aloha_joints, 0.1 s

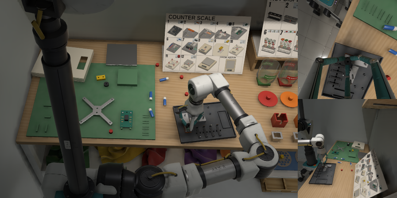R joints 91 76 -86 103 -92 89 -152, 485 -380 828, 0 1 -100, 100 -2 0, 18, tips 0 -14 198, 13 9 199, -15 9 199. Torso joints 255. Base. Camera -349 -182 2161, 59 -1 -81, 5 -100 5
[1.595, 1.326, -1.502, 1.795, -1.600, 1.546, -2.653, 0.10, 0.000, -0.014, 0.198, 0.013, 0.009, 0.199, -0.015, 0.009, 0.199, 0.255, 0.000, 0.000, 0.000]

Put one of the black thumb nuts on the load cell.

[1.591, 1.327, -1.503, 1.796, -1.602, 1.540, -2.653, 0.02, -0.001, 0.002, 0.193, -0.015, -0.002, 0.187, 0.016, -0.006, 0.185, 0.255, 0.000, 0.000, 0.000]
